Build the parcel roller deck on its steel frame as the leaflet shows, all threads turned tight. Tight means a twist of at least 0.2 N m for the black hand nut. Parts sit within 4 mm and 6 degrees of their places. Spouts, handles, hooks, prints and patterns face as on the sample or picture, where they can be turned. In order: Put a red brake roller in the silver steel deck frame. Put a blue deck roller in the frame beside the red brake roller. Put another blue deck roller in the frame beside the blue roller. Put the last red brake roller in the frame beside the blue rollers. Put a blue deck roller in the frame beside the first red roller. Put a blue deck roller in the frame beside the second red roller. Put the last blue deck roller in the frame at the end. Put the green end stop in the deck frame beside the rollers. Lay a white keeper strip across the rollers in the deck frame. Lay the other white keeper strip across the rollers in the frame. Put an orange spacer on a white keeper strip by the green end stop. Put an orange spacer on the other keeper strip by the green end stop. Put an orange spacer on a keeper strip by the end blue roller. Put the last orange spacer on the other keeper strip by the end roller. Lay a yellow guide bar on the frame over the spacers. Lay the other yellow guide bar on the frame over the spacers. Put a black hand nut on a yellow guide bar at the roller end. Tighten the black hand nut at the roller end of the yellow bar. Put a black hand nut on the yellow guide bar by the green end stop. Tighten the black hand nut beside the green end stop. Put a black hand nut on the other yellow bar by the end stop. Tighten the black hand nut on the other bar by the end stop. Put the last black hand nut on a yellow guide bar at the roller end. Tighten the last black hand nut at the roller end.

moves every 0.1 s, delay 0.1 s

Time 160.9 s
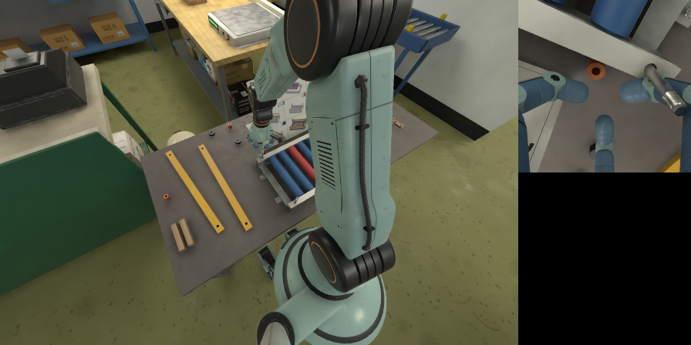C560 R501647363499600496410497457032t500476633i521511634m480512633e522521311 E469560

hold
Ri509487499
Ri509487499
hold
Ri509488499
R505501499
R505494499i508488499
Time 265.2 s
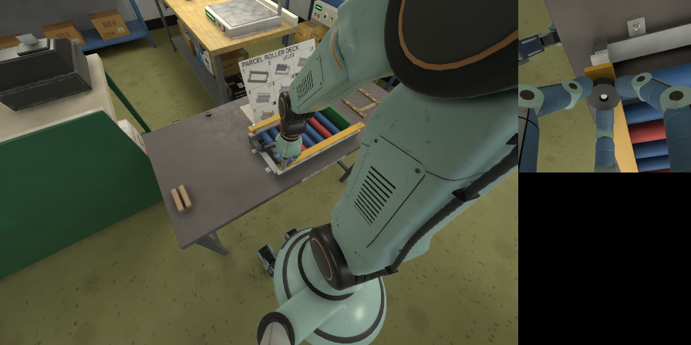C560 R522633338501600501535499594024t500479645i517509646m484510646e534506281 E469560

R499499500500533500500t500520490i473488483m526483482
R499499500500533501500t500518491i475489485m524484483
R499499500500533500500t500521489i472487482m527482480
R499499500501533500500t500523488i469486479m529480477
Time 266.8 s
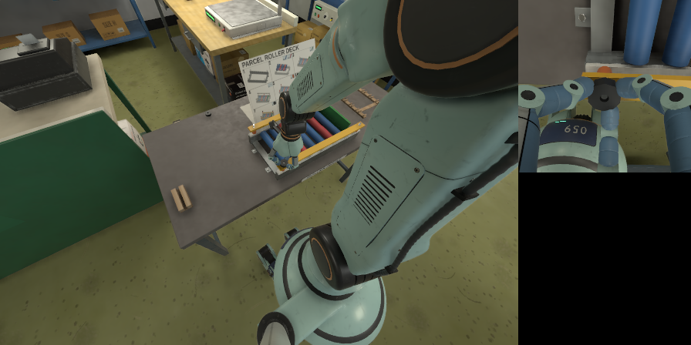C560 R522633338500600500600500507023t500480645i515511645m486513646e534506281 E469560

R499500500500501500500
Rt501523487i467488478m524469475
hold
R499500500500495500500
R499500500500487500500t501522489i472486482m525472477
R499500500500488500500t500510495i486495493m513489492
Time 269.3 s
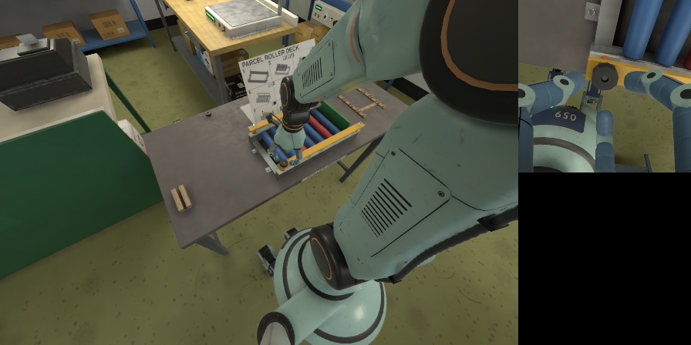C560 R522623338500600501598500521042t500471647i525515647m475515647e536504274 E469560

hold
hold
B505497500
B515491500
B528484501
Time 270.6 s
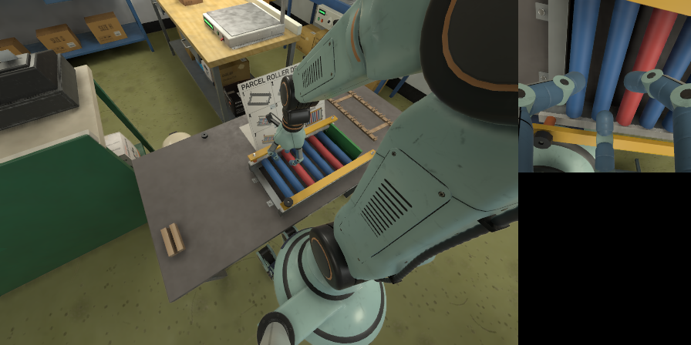C560 R522624337500600500598500521042t500471647i525515647m475515647e536504272 E469560

hold
hold
hold
hold
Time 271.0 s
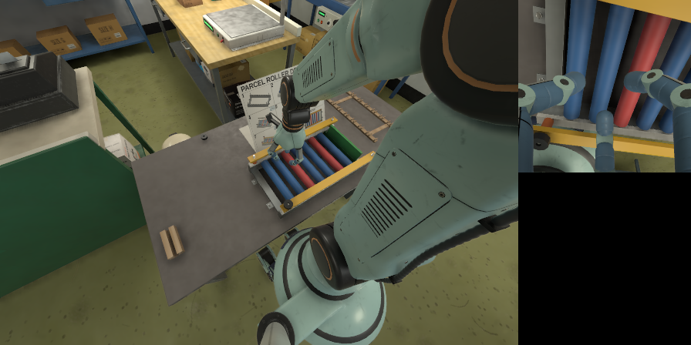C560 R522623338500600501598500521042t500471647i525515647m475515647e536504274 E469560

hold
hold
R490500502500499500500
R479500505500498500500
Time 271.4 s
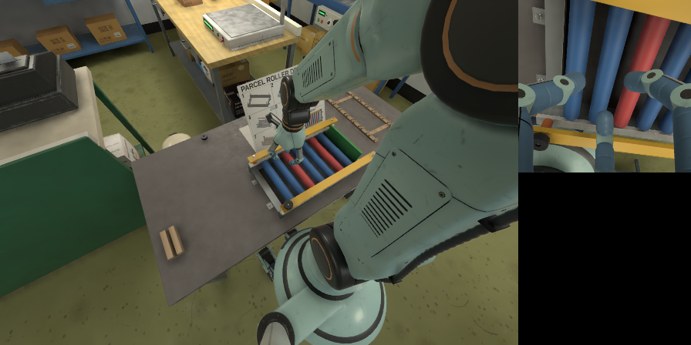C560 R522623338500600501598500521042t500471647i525515647m475515647e536504275 E469560

R466500509500497500500
R456500512500496500500
R450501514500495500500
R449503517500495501500
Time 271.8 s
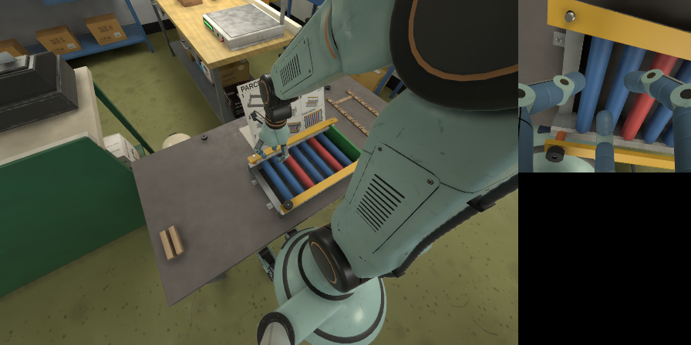C560 R502623343501600500596499528042t500471647i525514647m475515647e531506283 E469560

R451505522500496501500
R453507526500496501500
R455509531500496501500
R459511534501496501500
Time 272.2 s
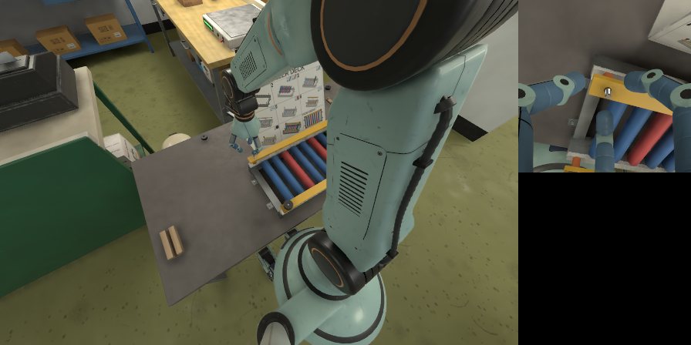C560 R484625352501600500594499533042t500471647i525514647m475515647e520513296 E469560

R462513537501496501500
R464514539501496501500
R466515540501496501500
R466516541501497501500
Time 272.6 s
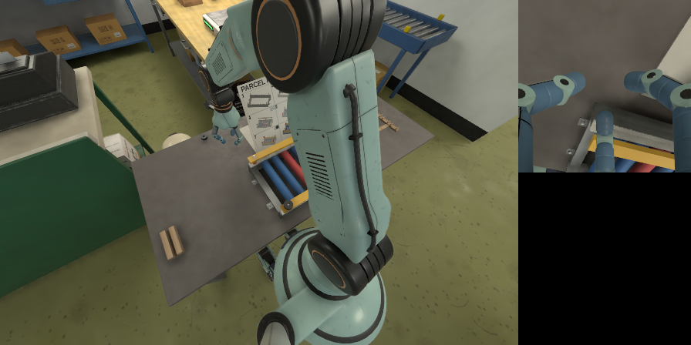C560 R466632371501600500592499539042t500471647i525514647m475515647e509526310 E469560

R464515539500497501500
R462513536500497501500
R459511529501497501500
R457508520
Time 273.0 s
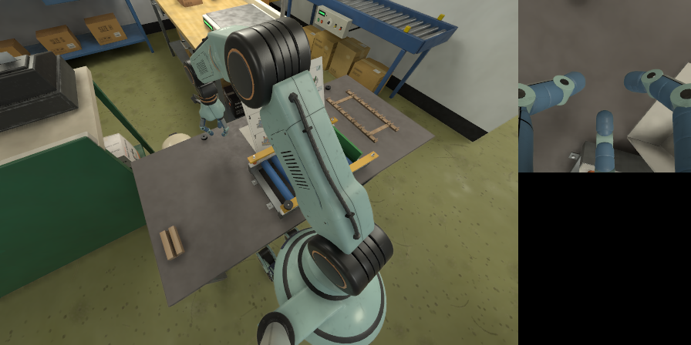C560 R451637384500600500590500543042t500471647i525514647m475515647e498544322 E469560

R464504510
R475501503
R488500501
R497500500
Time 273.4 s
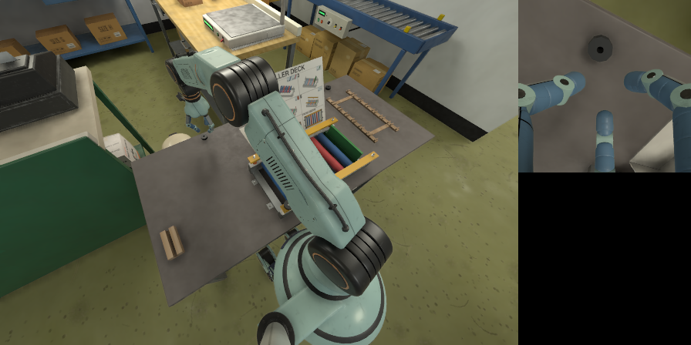C560 R437638388500600501590500543042t500471647i525514647m475515647e491554324 E469560

hold
hold
hold
hold
R498506502
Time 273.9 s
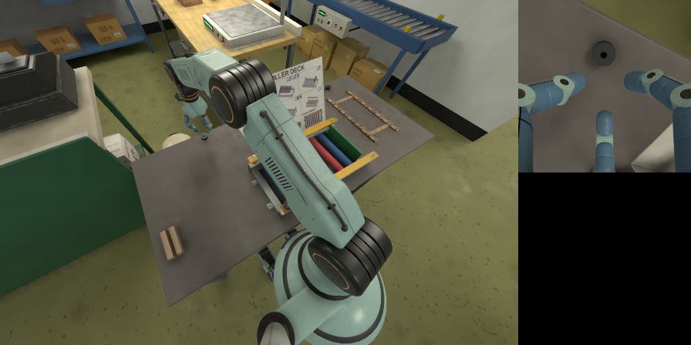C560 R437638388500600501590500543042t500471647i525514647m475515647e491554324 E469560

R496513503
R493522504
R491527505
R493527503
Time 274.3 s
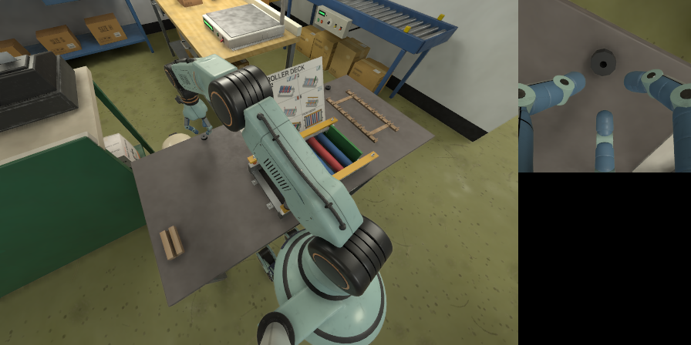C560 R435645390500600501590500543042t500471647i525514647m475515647e489561326 E469560

R496522502
R499516501
R500512500
R501507500
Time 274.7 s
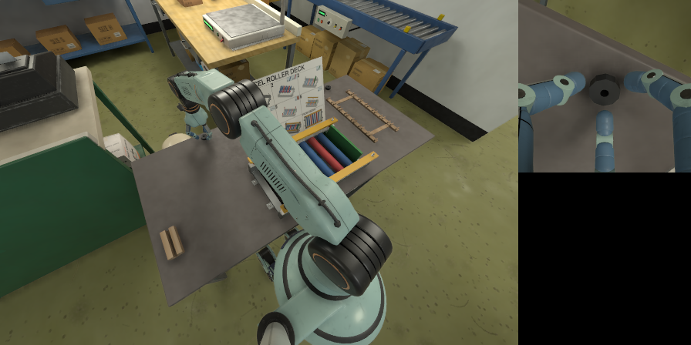C560 R433654391500600501590500543042t500471647i525514647m475515647e487566327 E469560

R500502500
R500500500
Rt500505500i496497500m504497500
hold
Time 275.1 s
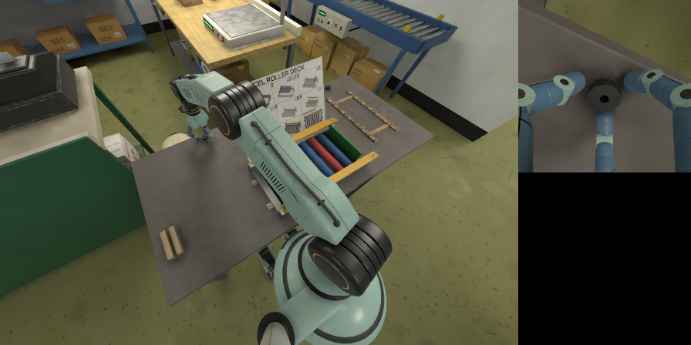C560 R433655391500600501590500543038t500474647i523513647m477513647e487566328 E469560

Rt500505500i495497500m504497500
Rt500505500i495498500m505498500
Rt500505500i495498500m505498500
Rt500505500i495497500m505498500
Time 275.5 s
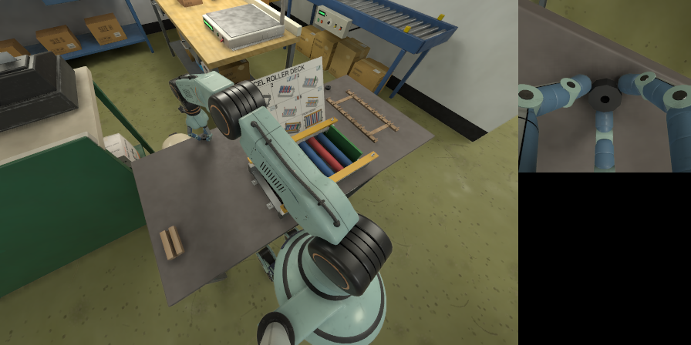C560 R433655391500600501590500543028t500479647i519511647m481511647e487566328 E469560

Rt500502499i496497498m504498498
Rt500508496i488493494m512493494
Rt500515492i480489488m519488488
Rt500517491i478488487m521487487
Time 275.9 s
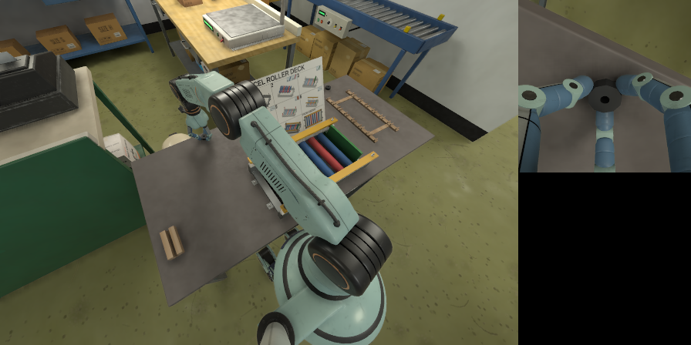C560 R433655391500600501590500543025t500480646i518510646m482510646e487566327 E469560

Rt500516492
hold
Ri480489488
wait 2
R500490500
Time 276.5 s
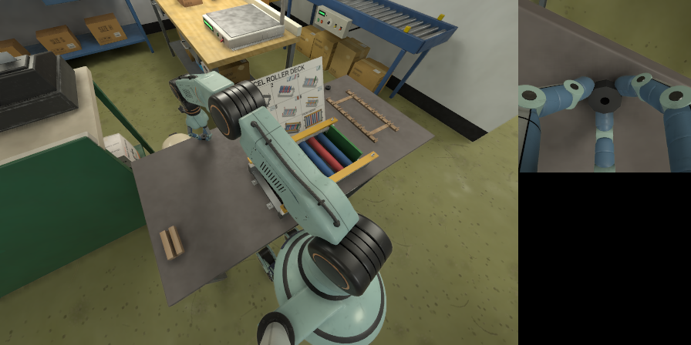C560 R433655391500600501590500543024t500481646i517509646m482510646e487566328 E469560

R503481500
R518478501500499500500
R534480500500497500500
R542482491500488500500
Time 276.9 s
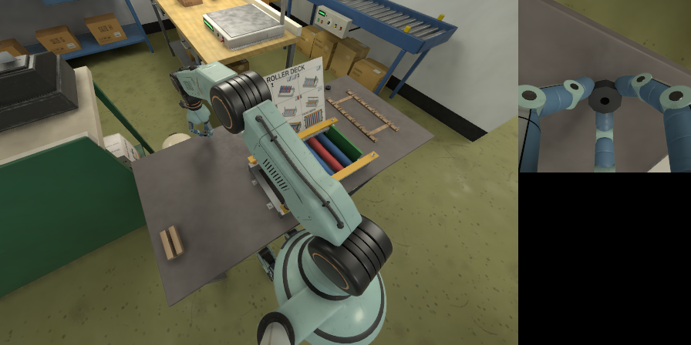C560 R443646390499600501588500547024t500481646i517509646m482510646e492556326 E469560

R544484481500478499500
R540483473499471499500i479490489
R536482469499466499500
R531481467500465500500
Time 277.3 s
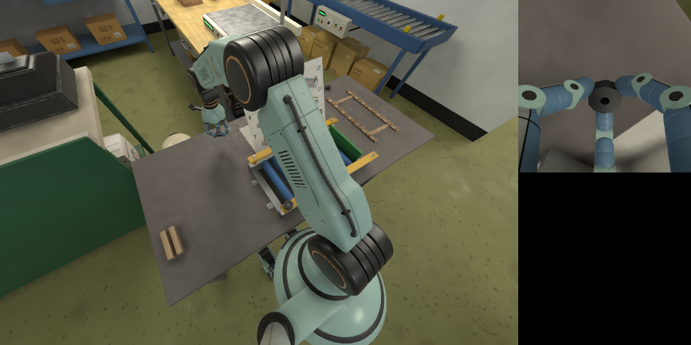C560 R458640380500600501563499577024t500481646i517510646m482510646e503536318 E469560

R529481467499465500500
R528481467499464499500
R528482468499464499500
R531483470499465499500
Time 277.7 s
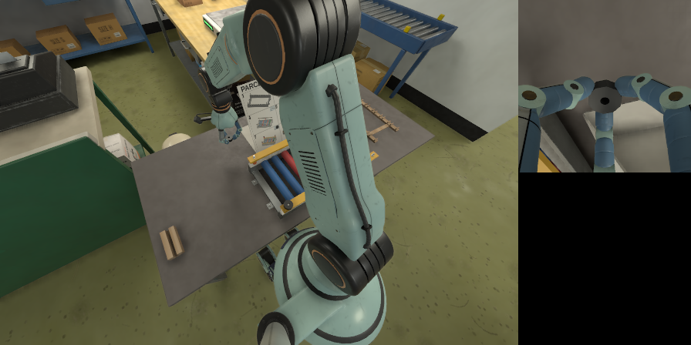C560 R471632365499600501515499599024t500481646i517510646m482510646e513521306 E469560

R535484472500465499500
R540485474500465500500
R543487477499465500500
R547489481499467499500
